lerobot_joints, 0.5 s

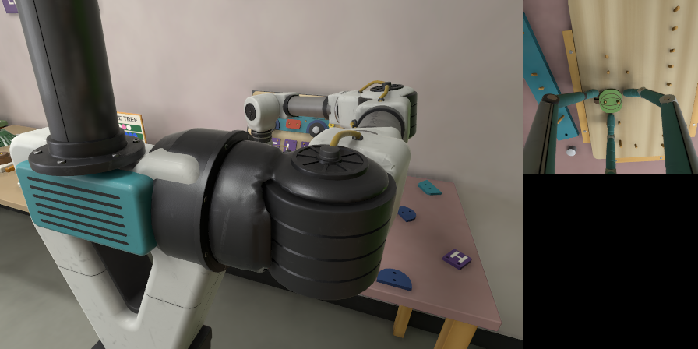R joints 94 13 -100 70 -87 80 92, 591 55 23, 0 -1 -100, -82 58 0, 56, tips 0 -34 200, 30 18 199, -30 17 199. Torso joints 298. Base. Camera -178 -231 546, 83 31 -47, 34 -94 -1
{"j1.pos": 93.9, "j2.pos": 12.6, "j3.pos": -100.3, "j4.pos": 70.0, "j5.pos": -87.4, "j6.pos": 80.3, "j7.pos": 92.4, "grip.pos": 32, "thumb_x.pos": 0.0, "thumb_y.pos": -33.6, "thumb_z.pos": 199.5, "index_x.pos": 29.7, "index_y.pos": 17.5, "index_z.pos": 199.1, "middle_x.pos": -29.8, "middle_y.pos": 17.5, "middle_z.pos": 198.9, "t1.pos": 297.9, "forward.pos": 0.0, "left.pos": 0.0, "turn_left.pos": 0.0}

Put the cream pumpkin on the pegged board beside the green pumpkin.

{"j1.pos": 97.6, "j2.pos": 16.9, "j3.pos": -98.7, "j4.pos": 77.6, "j5.pos": -85.8, "j6.pos": 83.3, "j7.pos": 95.4, "grip.pos": 33, "thumb_x.pos": 0.0, "thumb_y.pos": -34.3, "thumb_z.pos": 199.5, "index_x.pos": 30.5, "index_y.pos": 17.8, "index_z.pos": 199.2, "middle_x.pos": -30.6, "middle_y.pos": 17.5, "middle_z.pos": 198.9, "t1.pos": 297.9, "forward.pos": 0.0, "left.pos": 0.0, "turn_left.pos": 0.0}
